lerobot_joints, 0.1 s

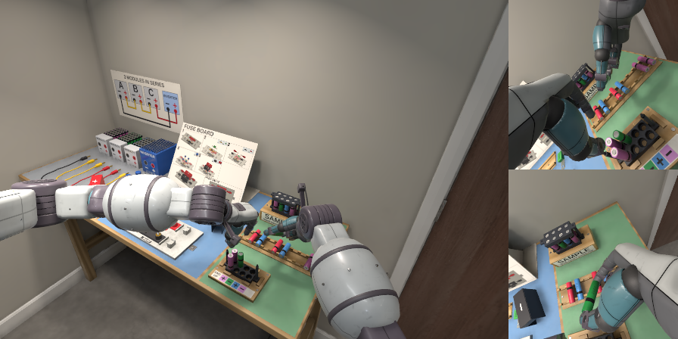R joints 59 33 -54 90 58 -64 93, 773 -18 992, -7 79 -61, 78 -34 -53, 39, tips 21 18 153, 21 98 154, 8 56 79. L joints 67 37 -71 112 24 -84 54, 684 69 1002, 13 19 -97, -98 19 -9, 26, tips 22 -25 153, 22 -90 155, 8 -54 92. Torso joints 558. Base. Camera 144 -287 1622, 75 44 -50, 52 -85 4
{"right_j1.pos": 59.4, "right_j2.pos": 32.6, "right_j3.pos": -53.9, "right_j4.pos": 90.3, "right_j5.pos": 57.8, "right_j6.pos": -63.7, "right_j7.pos": 93.4, "right_grip.pos": 32, "right_thumb_x.pos": 21.4, "right_thumb_y.pos": 18.0, "right_thumb_z.pos": 153.3, "right_index_x.pos": 21.3, "right_index_y.pos": 98.2, "right_index_z.pos": 154.5, "right_middle_x.pos": 8.5, "right_middle_y.pos": 55.7, "right_middle_z.pos": 78.6, "left_j1.pos": 66.9, "left_j2.pos": 36.8, "left_j3.pos": -70.8, "left_j4.pos": 112.2, "left_j5.pos": 24.2, "left_j6.pos": -83.7, "left_j7.pos": 54.2, "left_grip.pos": 22, "left_thumb_x.pos": 21.8, "left_thumb_y.pos": -25.0, "left_thumb_z.pos": 152.9, "left_index_x.pos": 22.1, "left_index_y.pos": -89.5, "left_index_z.pos": 154.6, "left_middle_x.pos": 8.2, "left_middle_y.pos": -54.1, "left_middle_z.pos": 92.0, "t1.pos": 558.1, "forward.pos": 0.0, "left.pos": 0.0, "turn_left.pos": 0.0}

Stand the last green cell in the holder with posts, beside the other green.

{"right_j1.pos": 58.2, "right_j2.pos": 32.0, "right_j3.pos": -51.9, "right_j4.pos": 91.8, "right_j5.pos": 59.5, "right_j6.pos": -66.2, "right_j7.pos": 101.4, "right_grip.pos": 20, "right_thumb_x.pos": 21.7, "right_thumb_y.pos": 30.5, "right_thumb_z.pos": 152.1, "right_index_x.pos": 22.6, "right_index_y.pos": 86.3, "right_index_z.pos": 153.5, "right_middle_x.pos": 8.5, "right_middle_y.pos": 55.8, "right_middle_z.pos": 78.6, "left_j1.pos": 65.5, "left_j2.pos": 40.8, "left_j3.pos": -68.1, "left_j4.pos": 115.4, "left_j5.pos": 22.2, "left_j6.pos": -78.3, "left_j7.pos": 55.9, "left_grip.pos": 21, "left_thumb_x.pos": 21.6, "left_thumb_y.pos": -26.5, "left_thumb_z.pos": 152.9, "left_index_x.pos": 22.5, "left_index_y.pos": -89.3, "left_index_z.pos": 154.2, "left_middle_x.pos": 8.0, "left_middle_y.pos": -54.2, "left_middle_z.pos": 92.1, "t1.pos": 558.0, "forward.pos": 0.0, "left.pos": 0.2, "turn_left.pos": 0.0}
